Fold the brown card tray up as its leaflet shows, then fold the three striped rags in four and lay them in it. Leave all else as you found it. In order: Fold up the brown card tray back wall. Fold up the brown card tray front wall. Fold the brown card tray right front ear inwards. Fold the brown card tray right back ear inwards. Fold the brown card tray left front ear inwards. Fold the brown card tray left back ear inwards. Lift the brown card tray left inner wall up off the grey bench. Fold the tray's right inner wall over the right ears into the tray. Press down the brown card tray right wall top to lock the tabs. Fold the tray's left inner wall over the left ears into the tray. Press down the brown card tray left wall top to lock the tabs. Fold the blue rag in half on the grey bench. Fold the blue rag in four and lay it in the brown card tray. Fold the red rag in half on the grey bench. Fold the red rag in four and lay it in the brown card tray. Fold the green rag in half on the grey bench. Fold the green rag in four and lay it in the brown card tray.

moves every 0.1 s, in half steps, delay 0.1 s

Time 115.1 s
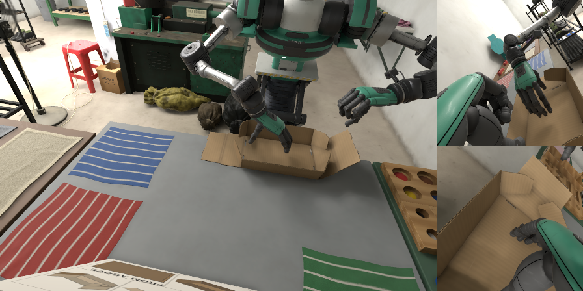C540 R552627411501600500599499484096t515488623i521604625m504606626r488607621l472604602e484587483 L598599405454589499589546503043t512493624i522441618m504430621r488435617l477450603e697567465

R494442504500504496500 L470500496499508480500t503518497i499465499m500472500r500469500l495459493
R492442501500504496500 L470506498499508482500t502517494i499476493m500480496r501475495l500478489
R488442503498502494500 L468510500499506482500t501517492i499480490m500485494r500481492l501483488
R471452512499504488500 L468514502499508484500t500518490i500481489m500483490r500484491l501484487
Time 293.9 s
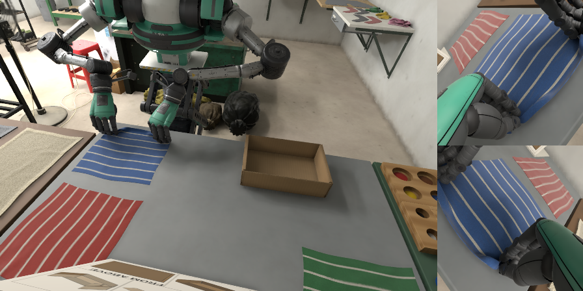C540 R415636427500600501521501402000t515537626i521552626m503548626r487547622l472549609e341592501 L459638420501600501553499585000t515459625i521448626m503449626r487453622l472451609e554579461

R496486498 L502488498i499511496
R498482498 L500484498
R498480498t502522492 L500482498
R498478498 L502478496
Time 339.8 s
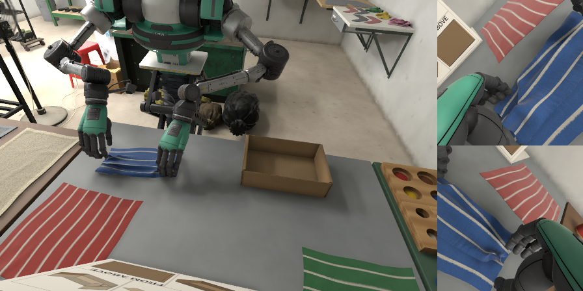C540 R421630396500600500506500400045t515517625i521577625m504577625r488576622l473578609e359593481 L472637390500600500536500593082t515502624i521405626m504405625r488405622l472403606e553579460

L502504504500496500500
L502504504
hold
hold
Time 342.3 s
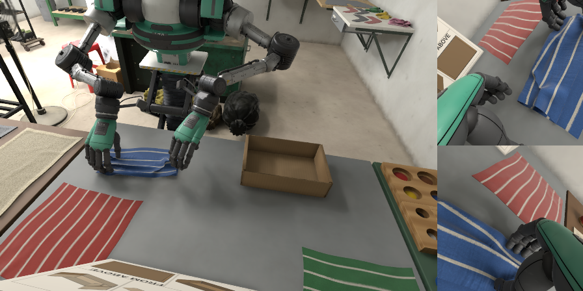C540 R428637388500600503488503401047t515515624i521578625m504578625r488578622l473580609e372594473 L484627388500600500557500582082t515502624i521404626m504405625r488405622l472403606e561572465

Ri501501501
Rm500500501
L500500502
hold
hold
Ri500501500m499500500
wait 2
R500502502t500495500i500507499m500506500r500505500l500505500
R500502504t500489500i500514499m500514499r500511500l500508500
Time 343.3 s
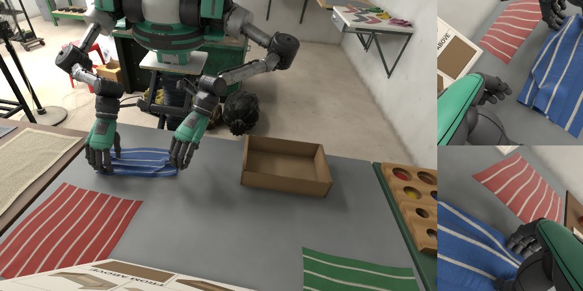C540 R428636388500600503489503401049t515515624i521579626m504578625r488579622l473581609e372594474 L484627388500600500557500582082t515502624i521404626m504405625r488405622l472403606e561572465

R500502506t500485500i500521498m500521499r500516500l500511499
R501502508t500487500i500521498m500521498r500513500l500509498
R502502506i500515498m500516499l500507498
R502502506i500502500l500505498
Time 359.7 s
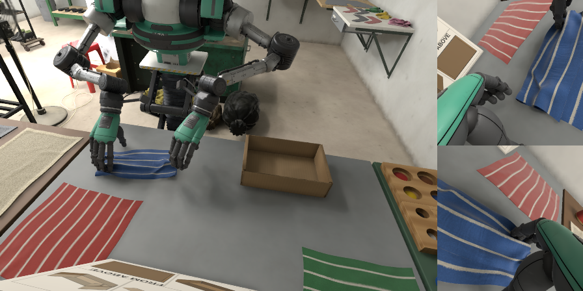C540 R428637395500600500488500401096t515487623i521606624m504606625r487607622l473601604e367597478 L484627388500600500557500582082t515502624i521404626m504405625r488405622l472403606e561572465

hold
R500490504504498500500
R501480508508494501500
R502474506508492499500m500499500
R502474506508492499500m500501500
R502474506508492499500m500502500
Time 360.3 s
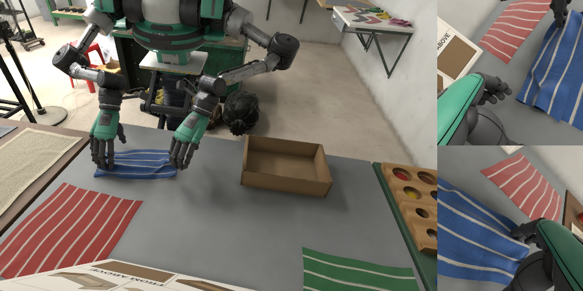C540 R428633397501600504492504400096t515487623i521606624m504605626r487607622l473601604e367595477 L484627388500600500557500582082t515502624i521404626m504405625r488405622l472403606e561572465

R502476506508492501500
R500484504506494500500
hold
hold
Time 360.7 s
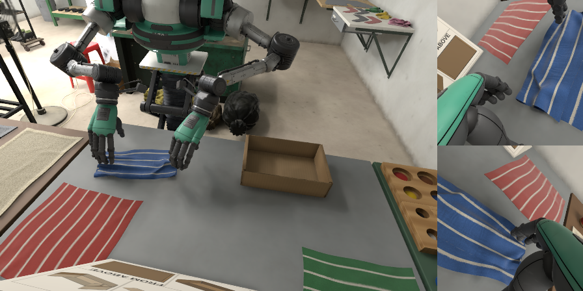C540 R428629398500600509497509400096t515487623i521606624m504606626r487607622l473601604e367593476 L484627388500600500557500582082t515502624i521404626m504405625r488405622l472403606e561572465

hold
hold
R497498510500492500500 L489502517504496498500
R493498522502486500500 L480506535506490496500
R490498527502482500500 L473510546506488496500
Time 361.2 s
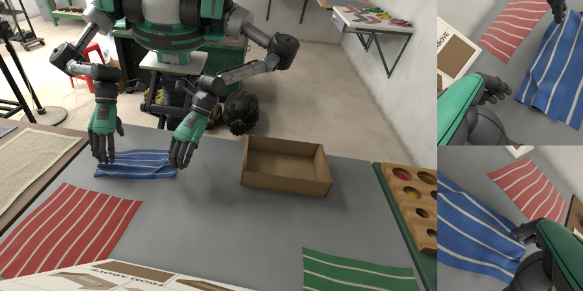C540 R427629400500600509502509400096t515487623i521606624m504606626r487607622l473601604e365593477 L483628392501600502555498584082t515502624i521404626m504405625r488405622l472403606e561572465

R490496527504480500500e471492514 L473510546506488496500
R490496527504480500500 L473510546508488495500
R490496525504480500500 L473510544508488495500e491502489
R490498527504480500500 L473512546508488497500
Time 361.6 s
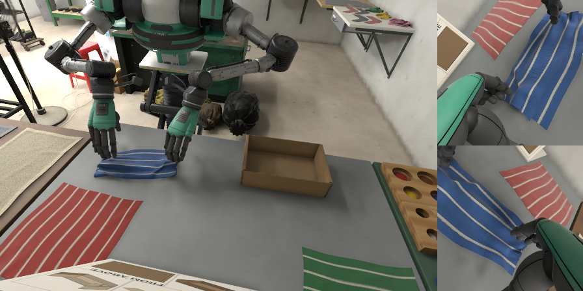C540 R426629405498599511516511402096t515487623i521606624m504606626r487607622l473601604e359592480 L477630401504600507547492588082t515502624i521404626m504405625r488405622l472403606e560573464

R490498525502482500500 L477510543508488497500
R495504518502488500500 L484510527
R498512506 L493512510
R500518500 L500514502
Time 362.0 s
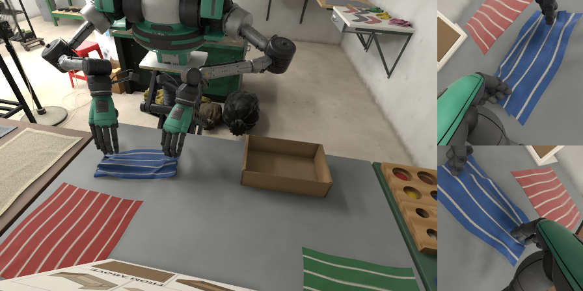C540 R424629409497599512525512404096t515487623i521606624m504606626r487607622l473601604e356592482 L474632407505599511542488590082t515502624i521404626m504405625r488405622l472403606e558575463

R500518500 L502514500
R500518500 L500514500
R500516500 L500514500
R500516500 L500514500
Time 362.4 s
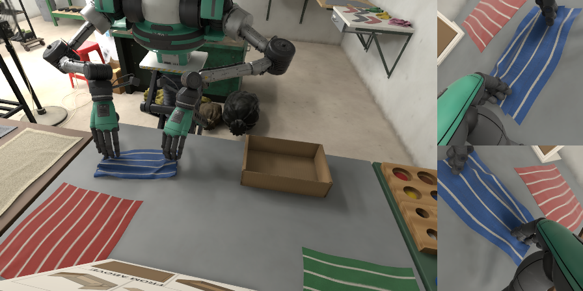C540 R424633409497599512524512404096t515487623i521606624m504606626r487607622l473601604e357594483 L474635407505599511542488590082t515502624i521404626m504405625r488405622l472403606e558576463

R500516500 L500512500
L500508500
hold
Lm500499500
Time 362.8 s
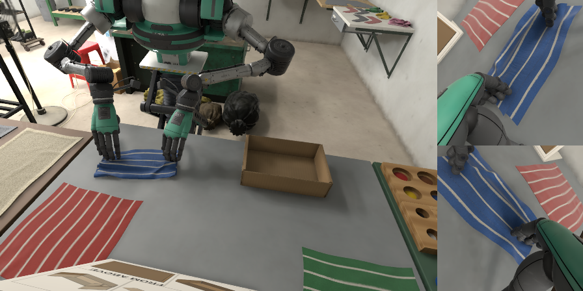C540 R424635409497599511524512404096t515487623i521606624m504606625r487607622l473601604e357594483 L474637407505599510542489590082t515502624i521404626m504405625r488405622l472403606e558576463

Li499501499
hold
R500504504 L500504504
R499504508 L499504508m500499501
R499504512 L501504512m500499501
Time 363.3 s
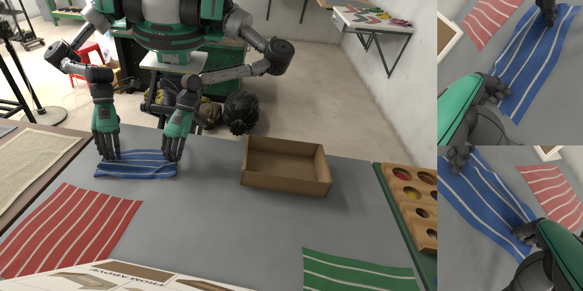C540 R424635409497599511524511404096t515487623i521606624m503607625r487607622l473601604e357594484 L474637407505599510542489590082t515502624i520405625m504405625r488405622l472403606e558576463

R499504514 L501504514
R499504514m501497500 L501504514
R499504514 L499504514
R499504514 L499504514
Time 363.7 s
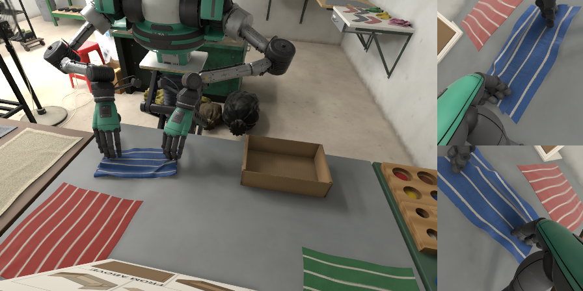C540 R424635411497599511524511404096t515487623i521606624m504608625r487607622l473601604e356595485 L474637409505599510542489590083t515502624i520405625m504403625r488405622l472403606e559576464

R499504514m501497501 L499504516m500502500
R499504514 L501506516
R499504514m501497501 L501506514
R499504514m500496501 L501504514i501499501m501502501
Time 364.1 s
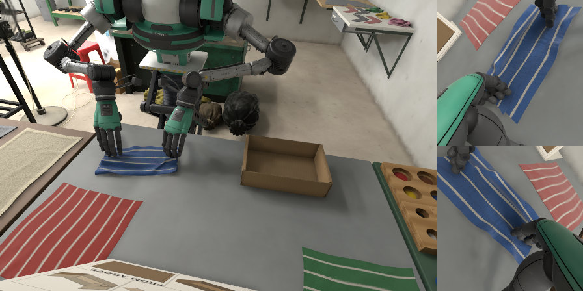C540 R424635414497599511524511404096t515487623i521606624m504608625r487607622l473601604e355595486 L474637412505599510542489590082t515502624i520405625m504404625r488405622l472403606e559576465

R499504514 L499504514
R499504512m500496502 L499504512m501503501
hold
hold
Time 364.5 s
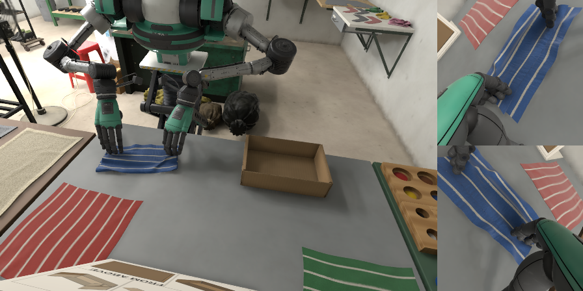C540 R424635416497599510524511404096t515487623i521606624m504607625r487607622l473601604e354595488 L473636414505599510542489590082t515502624i521404626m504405625r488405622l472403606e560576466

Rm500496501
hold
R500502502 L502504502
R500490502m500496501 L502492502m500502500
R500476500 L502480502
R500464500m500499500 L500470502m499501500
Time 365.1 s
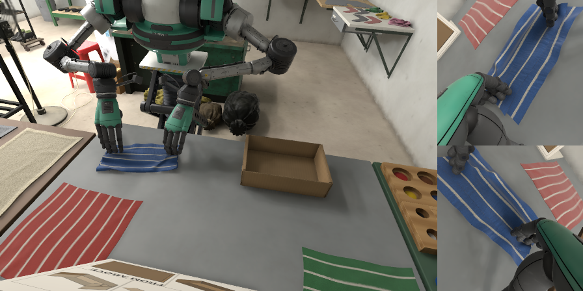C540 R424633416497599511524512404096t515487623i521606624m504603626r487607622l473601604e354595487 L474635414505599511542488590081t515502624i521404626m505406625r488405622l472403606e560576466

R500462496m500502499 L500468498m499499500
R497474478500502500500m500503499 L499476480500494500500m500498500
R495488458500504500500 L501488460500490500500
R494496443500506500500e520488473 L501498448500488500500
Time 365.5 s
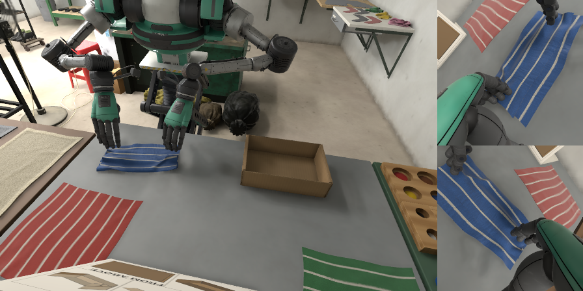C540 R423627412497599512523512403096t515487623i521606624m504606625r487607622l473602604e355593484 L474630411505599511539488591082t515502624i521404626m504405625r488405622l472403606e559575464

R494496441500508500500e522486471 L504498444500488500500
R496494442500508500500e524486472 L504496446500488500500
R495498448498506500500 L501496452500490500500
R496506466498504500500 L502504468
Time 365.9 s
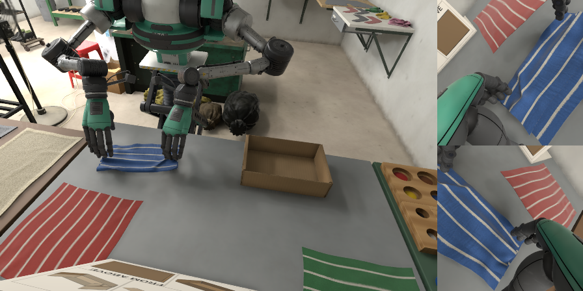C540 R423627400498599513518513403096t515487623i521606624m504606625r487607622l473602604e360590478 L474630400504599512532488594082t515502624i521404626m504405625r488405622l472403606e555576460

R499516486 L501514486
R500522500 L500520498
R500522502 L500518502
R500522502 L500518502
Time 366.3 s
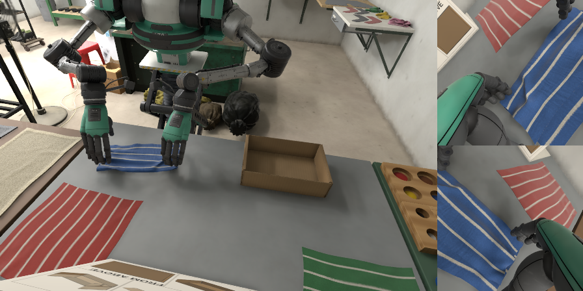C540 R422630399498599512518512402096t515487623i521606624m504606625r487607622l473602604e361591478 L474633398504599512531488594082t515502624i521404626m504405625r488405622l472403606e554577460

R500522502 L500518502500498500500e500500500
R499514508 L499512508
R499504516 L499504514
R501500520 L499500520
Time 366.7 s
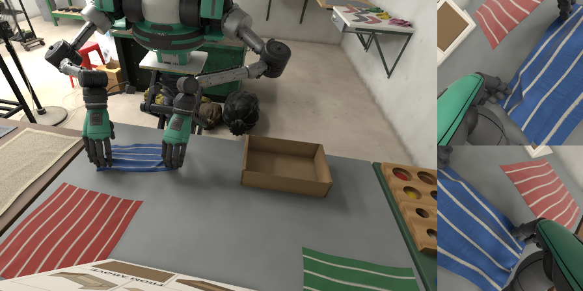C540 R422634400498599512518512402096t515487623i521606624m504606625r487607622l473602604e360593480 L474636399504599512530488595082t515502624i521404626m504405625r488405622l472403606e554577460

R501500522 L499500522
R499500520 L501500520
R499500520 L501500520
R499500520 L501500520
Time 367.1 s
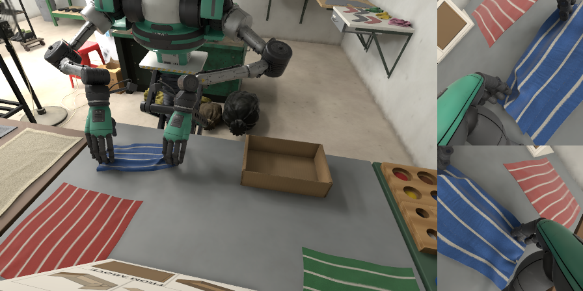C540 R422634403498599512518512402096t515487623i521606624m504606625r487607622l473602604e359593481 L474636403504599512530488595082t515502624i521404626m504405625r488405622l472403606e555577461

R501500520 L499500520
R501500520 L501500520
R501500520 L501500520
R499500520 L501500520
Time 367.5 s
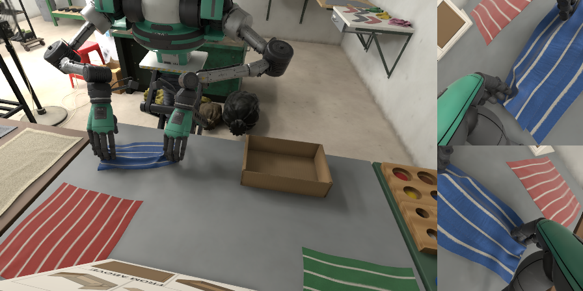C540 R422634408498599512517512402096t515487623i521606624m504606625r487607622l473602604e357594484 L474636407504599512530488595082t515502624i521404626m504405625r488405622l472403606e557577463

R499500520 L499500520
R499500520 L499500520
R501500520 L499500520
R501500520 L499500520
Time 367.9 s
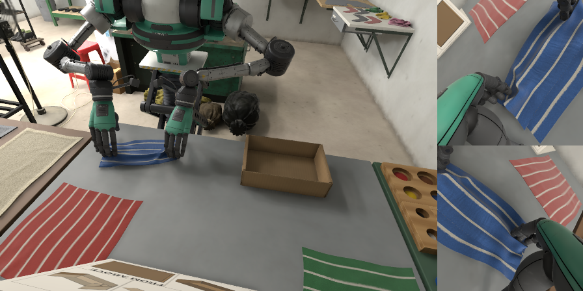C540 R422634412498599512518512402096t515487623i521606624m504606625r487607622l473602604e355595486 L474636411504599512530488595082t515502624i521404626m504405625r488405622l472403606e558577464

R501498518 L501498518
R501488516 L501488516
R501474512 L501476514
R501466512 L501466512
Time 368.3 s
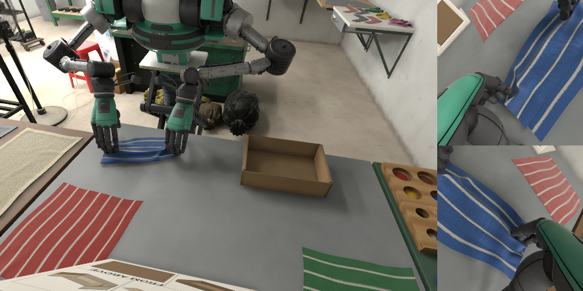C540 R422633415498599512517512402096t515487623i521606624m504606625r487607622l473602604e354595487 L474635414504599512530488595082t515502624i521404626m504405625r488405622l472403606e559577465

R501468510 L503468510
R502480506 L502480506
R500492502 L500492502
hold
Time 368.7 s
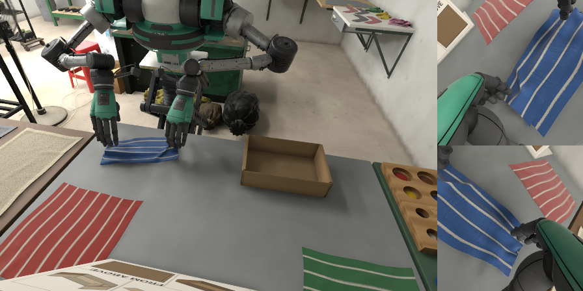C540 R422627417498599512517512402096t515487623i521606624m504606625r487607622l473602604e353593487 L474629416504599512530488595082t515502624i521404626m504405625r488405622l472403606e560575465

hold
hold
R484484507 L492490495498512500500t500496500i500501500m500503500r500502500l500502501
R467470514498500500500e467480516 L483482489498522500500t500494500i500503500m500505500r500504500l500504502
R457460519496500498500 L477476486496528502500t500494500i500503500r500504500e495488488
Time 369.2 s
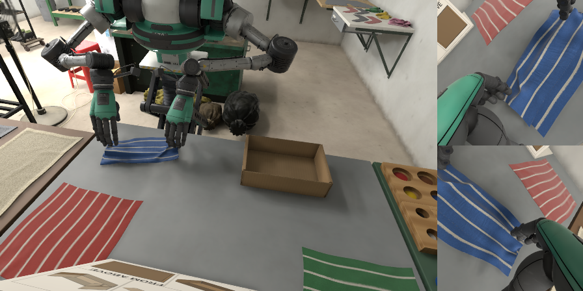C540 R420625417498599511517512402096t515487623i521606624m504606625r487607622l473602604e350592488 L474628415504599511535488593080t515500624i521405626m504406625r488406622l472404607e560574465

R459462519496500498500 L477476486496528502500t500495500i500503500m500505500r500504500l500504502
R463464516 L481474487496528502500i500503500m500504500r500504500l500503501
R465470514498500500500 L481478487498528502500i500503500l500503501
R469480510498502500500 L477490486498530502500i500503500
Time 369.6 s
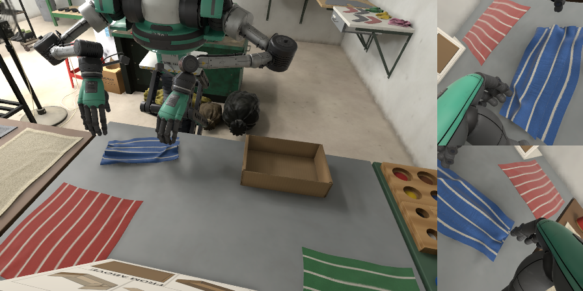C540 R412618421499600509518509402096t515487623i521606624m504606625r487607622l473602604e343588493 L469624412505600508553491585069t515494624i521409626m504412625r488411622l473411609e559572462

R475488508498502500500 L471500488498532502500i500499500
R478494507498502500500 L469508490498532502500t500495500i500501500m500502500
R478494507498502500500 L467508490498532504500t499500500i500502500m499500500
R475492508498502500500 L469508490498532504500
